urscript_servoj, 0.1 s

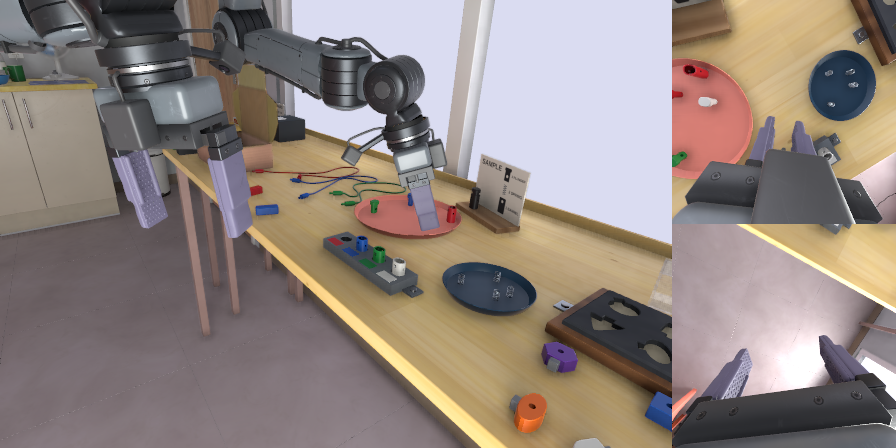R joints 4 -7 -38 94 15 -96 78, 386 39 164, 2 12 -99, 82 56 8, 94. L joints -17 4 10 101 15 -69 25, 360 400 71, 22 24 -95, 74 -68 0, 27. Torso joints 622. Base. Camera 752 -43 312, -75 52 -41, 56 83 1
servoj([0.0628, -0.1160, -0.6550, 1.6487, 0.2599, -1.6833, 1.3673]) # right
rq_move(0) # right
servoj([-0.3047, 0.0638, 0.1700, 1.7616, 0.2652, -1.2004, 0.4382]) # left
rq_move(182) # left
set_torso([0.622])
set_base([0.000, 0.000, 0.0000])

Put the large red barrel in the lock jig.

servoj([-0.2808, 0.1110, 0.1213, 1.7241, 0.4675, -1.2399, 0.5470]) # left
set_base([0.000, 0.000, 0.0001])
